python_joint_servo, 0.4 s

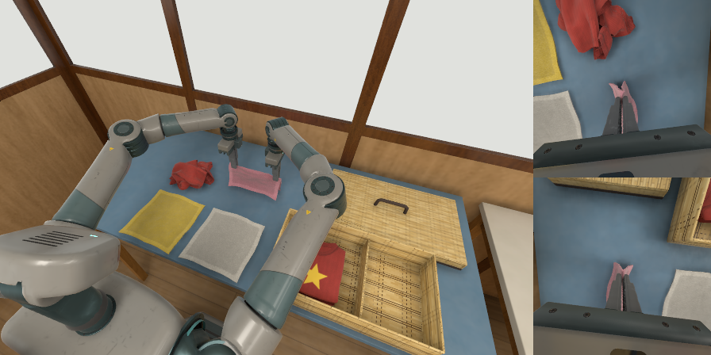R joints 106 16 -106 66 -73 84 -43, 746 -102 903, 5 0 -100, -100 0 -5, 4. L joints 105 16 -103 66 104 -86 -42, 746 100 904, 5 0 -100, 100 0 5, 4. Torso joints 553. Base. Camera 59 -334 1658, 64 26 -72, 38 -92 1
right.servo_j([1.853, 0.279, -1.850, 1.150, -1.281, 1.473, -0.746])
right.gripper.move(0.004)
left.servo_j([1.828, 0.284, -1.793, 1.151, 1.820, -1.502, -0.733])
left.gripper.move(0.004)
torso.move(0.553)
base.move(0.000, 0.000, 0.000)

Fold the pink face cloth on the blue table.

right.servo_j([1.880, 0.274, -1.848, 1.132, -1.316, 1.443, -0.753])
right.gripper.move(0.000)
left.servo_j([1.857, 0.275, -1.797, 1.133, 1.786, -1.471, -0.740])
left.gripper.move(0.000)
torso.move(0.552)
